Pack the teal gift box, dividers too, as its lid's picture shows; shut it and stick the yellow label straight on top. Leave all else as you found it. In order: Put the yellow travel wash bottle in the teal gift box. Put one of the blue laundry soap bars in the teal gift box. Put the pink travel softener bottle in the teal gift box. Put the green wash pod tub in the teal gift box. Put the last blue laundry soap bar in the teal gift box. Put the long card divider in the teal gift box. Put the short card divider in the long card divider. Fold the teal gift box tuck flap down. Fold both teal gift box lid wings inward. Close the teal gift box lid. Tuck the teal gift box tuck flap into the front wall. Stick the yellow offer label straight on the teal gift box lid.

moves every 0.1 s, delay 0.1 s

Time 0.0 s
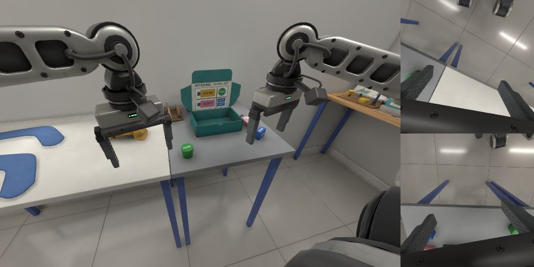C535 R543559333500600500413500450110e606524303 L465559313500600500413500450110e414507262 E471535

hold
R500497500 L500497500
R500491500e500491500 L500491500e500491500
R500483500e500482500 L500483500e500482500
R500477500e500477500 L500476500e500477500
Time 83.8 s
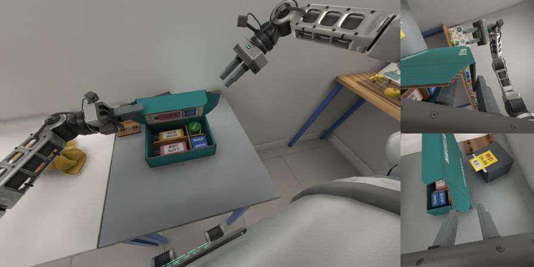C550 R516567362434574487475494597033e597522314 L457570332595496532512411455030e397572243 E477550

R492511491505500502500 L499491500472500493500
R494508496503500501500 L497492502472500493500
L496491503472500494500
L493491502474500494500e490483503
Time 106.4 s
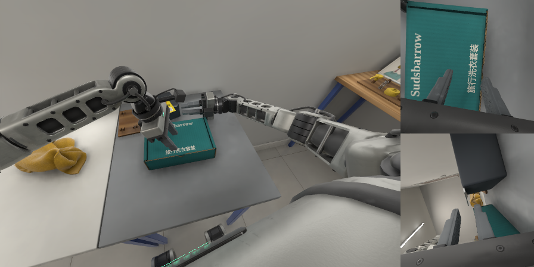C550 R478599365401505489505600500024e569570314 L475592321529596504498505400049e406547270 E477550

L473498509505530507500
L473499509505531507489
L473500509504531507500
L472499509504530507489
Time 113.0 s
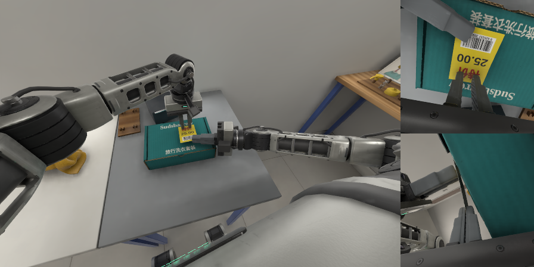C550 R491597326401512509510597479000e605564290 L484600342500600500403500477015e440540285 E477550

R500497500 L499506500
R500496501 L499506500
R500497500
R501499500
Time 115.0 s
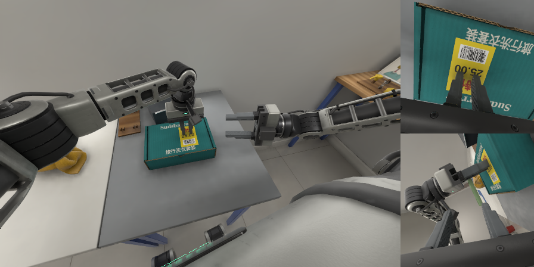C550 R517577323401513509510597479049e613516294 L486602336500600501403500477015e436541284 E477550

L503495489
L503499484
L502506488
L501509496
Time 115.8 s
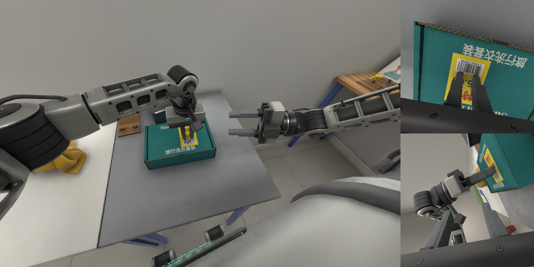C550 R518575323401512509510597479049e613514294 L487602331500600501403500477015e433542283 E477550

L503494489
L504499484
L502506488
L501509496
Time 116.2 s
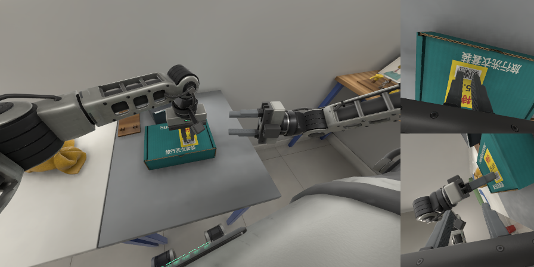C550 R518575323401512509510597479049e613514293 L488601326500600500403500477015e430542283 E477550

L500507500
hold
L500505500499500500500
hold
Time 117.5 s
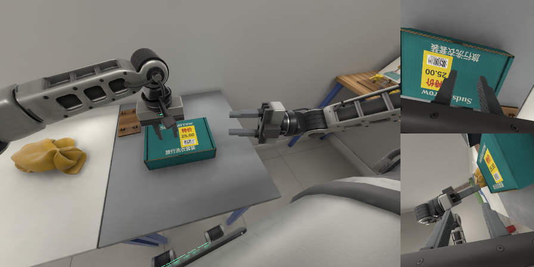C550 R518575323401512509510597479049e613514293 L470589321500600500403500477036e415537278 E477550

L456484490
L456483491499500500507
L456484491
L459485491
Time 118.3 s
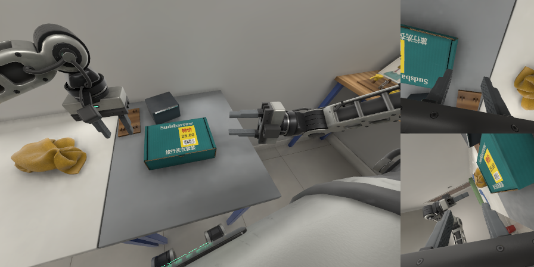C550 R518575323401512509510597479049e613514293 L442578315501600500403500477050e393531262 E477550

L500500500
hold
hold
hold
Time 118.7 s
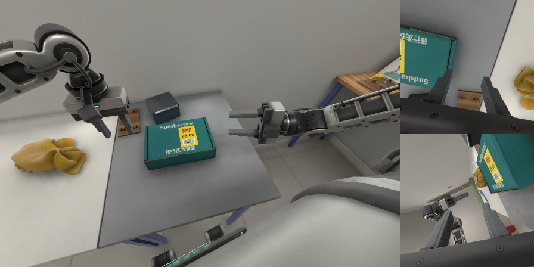C550 R518575323401512509510597479049e613514293 L442578315500600500403500477050e393531262 E477550

hold
hold
hold
hold
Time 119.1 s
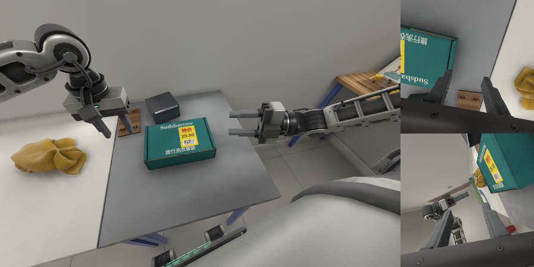C550 R518575323401512509510597479049e613514293 L442578315500600500403500477050e393531262 E477550

done
